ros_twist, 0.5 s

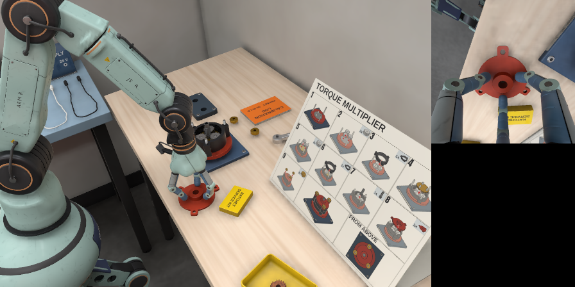R 327 -144 26, 1 -1 -100, 100 -2 1, 50, tips 0 -33 147, 28 16 147, -29 16 147. Base. Camera 122 -908 791, 27 74 -62, 89 -44 -14

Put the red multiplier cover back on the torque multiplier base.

twist: {linear: {x: 0.000, y: 0.000, z: -0.003}, angular: {x: 0.00, y: 0.00, z: 0.00}}
gripper: {position: 0.040}
thumb: {thumb_x: 0.000, thumb_y: 0.010, thumb_z: 0.000}
index: {index_x: -0.011, index_y: -0.006, index_z: 0.000}
middle: {middle_x: 0.009, middle_y: -0.004, middle_z: 0.000}
cmd_vel: {linear: {x: 0.000, y: 0.000}, angular: {z: 0.000}}
